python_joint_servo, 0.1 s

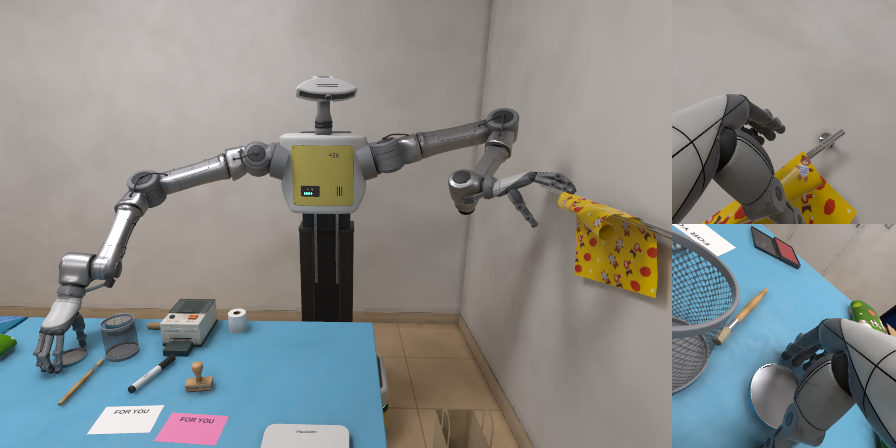R joints 31 75 -59 76 76 -22 14, 620 -643 15, 1 -1 -100, 100 0 1, 97, tips 9 -6 134, 25 108 136, 6 108 135, -11 108 131. L joints 87 106 -122 135 -5 -103 127, 499 610 395, 41 71 -58, -29 -50 -82, 104, tips 9 10 133, 25 -112 135, 7 -113 135, -11 -113 131. Torso joints 721. Camera 1478 88 635, -96 -3 -28, -3 100 0
right.servo_j([0.533, 1.317, -1.025, 1.328, 1.318, -0.387, 0.247])
right.gripper.move(0.097)
right.move_thumb(0.009, -0.006, 0.134)
right.move_index(0.025, 0.108, 0.136)
right.move_middle(0.006, 0.108, 0.135)
right.move_ring(-0.011, 0.108, 0.131)
left.servo_j([1.525, 1.848, -2.129, 2.350, -0.093, -1.793, 2.223])
left.gripper.move(0.104)
left.move_thumb(0.009, 0.010, 0.133)
left.move_index(0.025, -0.112, 0.135)
left.move_middle(0.007, -0.113, 0.135)
left.move_ring(-0.011, -0.113, 0.131)
torso.move(0.721)

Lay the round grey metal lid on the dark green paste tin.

right.servo_j([0.534, 1.316, -1.025, 1.328, 1.322, -0.388, 0.244])
right.gripper.move(0.088)
right.move_thumb(0.010, -0.001, 0.134)
right.move_index(0.025, 0.104, 0.136)
right.move_middle(0.006, 0.103, 0.135)
right.move_ring(-0.011, 0.103, 0.131)
left.move_middle(0.006, -0.112, 0.135)
